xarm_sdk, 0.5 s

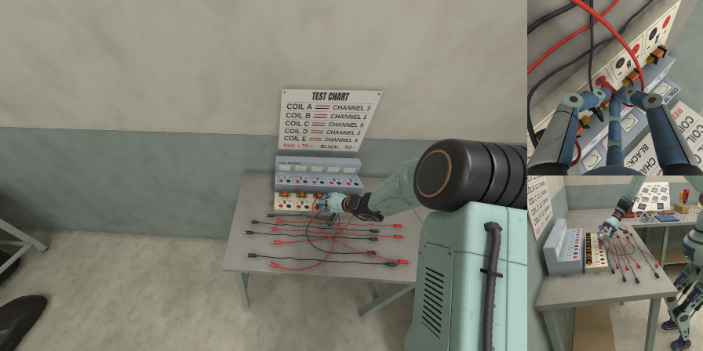R 591 -9 75, 62 42 -67, 56 36 75, 4, tips 0 -15 147, 7 3 143, -7 3 143. Base. Camera 56 215 691, 75 5 -66, 6 -100 0
arm.set_servo_cartesian([590.9, -8.9, 74.9, 131.7, -0.8, 123.7])
arm.set_gripper_position(26)
arm.move_thumb(0.0, -14.9, 146.7)
arm.move_index(7.3, 3.1, 142.9)
arm.move_middle(-7.0, 3.1, 142.9)
base.move(0.0, 0.0, 0.0)

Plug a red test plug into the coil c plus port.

arm.set_servo_cartesian([588.2, -10.4, 59.4, 132.0, -0.9, 123.7])
arm.set_gripper_position(0)
arm.move_thumb(0.0, -15.1, 147.0)
arm.move_index(-3.6, -0.4, 136.6)
arm.move_middle(4.0, 0.6, 136.6)
base.move(-0.1, 0.0, 0.0)
